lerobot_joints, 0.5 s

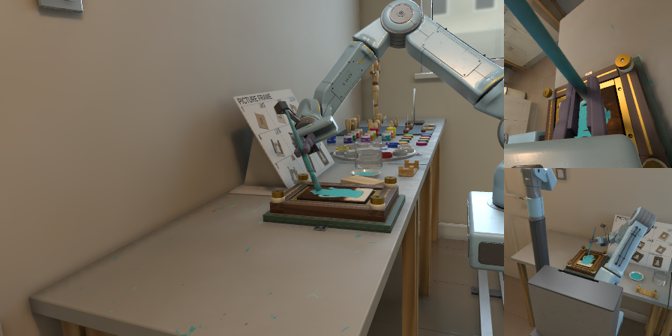R joints 23 45 40 107 42 64 51, 530 217 139, -13 94 -32, 93 0 -38, 9. Torso joints 397. Base. Camera 204 1108 304, 44 -87 -20, -90 -44 -7
{"j1.pos": 23.2, "j2.pos": 44.5, "j3.pos": 39.5, "j4.pos": 107.4, "j5.pos": 41.7, "j6.pos": 64.2, "j7.pos": 51.3, "grip.pos": 13, "t1.pos": 397.5, "forward.pos": 0.0, "left.pos": 0.0, "turn_left.pos": 0.0}

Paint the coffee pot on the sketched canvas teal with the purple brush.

{"j1.pos": 23.1, "j2.pos": 43.5, "j3.pos": 40.2, "j4.pos": 110.4, "j5.pos": 44.5, "j6.pos": 62.3, "j7.pos": 50.0, "grip.pos": 0, "t1.pos": 397.5, "forward.pos": 0.0, "left.pos": 0.0, "turn_left.pos": 0.0}
